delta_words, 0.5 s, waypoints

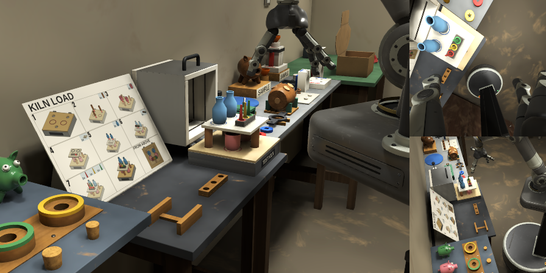R 224 235 1275, 0 100 0, 100 0 6, 152, tips 0 -93 176, 30 124 157, 0 90 178, -30 125 157. Base. Camera 534, 0 32 95, 100 0 0

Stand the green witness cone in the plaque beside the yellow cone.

done
